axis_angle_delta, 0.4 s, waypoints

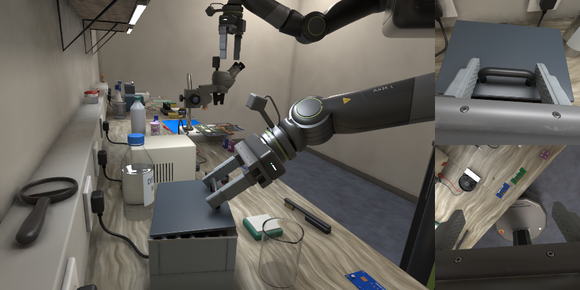R 596 69 1148, 0 0 -100, 0 -100 0, 110. L 405 583 912, 68 43 -60, 54 -84 0, 69. Camera 223 974 1124, 39 -87 -29, -91 -42 4

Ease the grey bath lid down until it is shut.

right position: 0.0 0.0 0.0; rotation: 0.69 -0.66 0.30 0.1
left position: -0.2 -0.2 -0.9; rotation: 0.51 -0.86 -0.07 1.3; gripper: 6.3
